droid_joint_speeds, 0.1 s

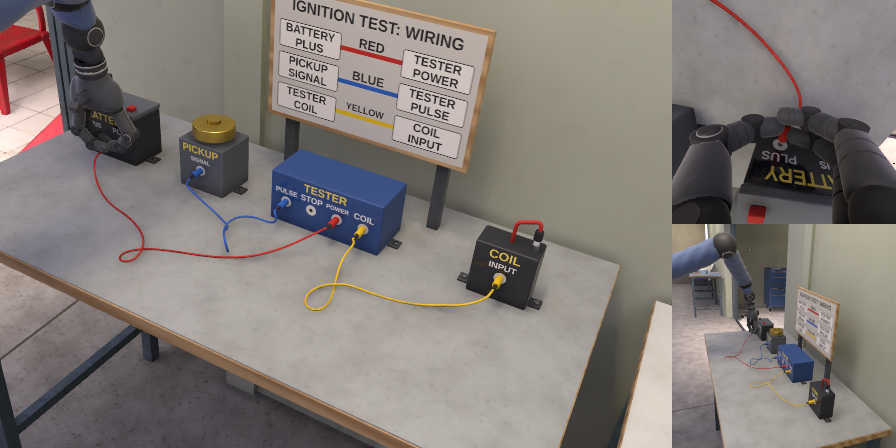R joints -36 124 12 106 -53 11 72, 686 -635 54, 10 -9 -99, 59 81 -2, 0, tips 0 -11 159, 15 1 156, -15 15 164. Torso joints 635. Base. Camera -716 -642 778, 78 -29 -55, -30 -95 8

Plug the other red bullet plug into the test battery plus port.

[-0.05, 0.00, 0.00, -0.07, 0.03, 0.02, -0.05, 1.00, 0.000, 0.000, 0.000, 0.000, 0.000, 0.000, 0.000, 0.000, 0.000, 0.000, 0.000, 0.000, 0.00]
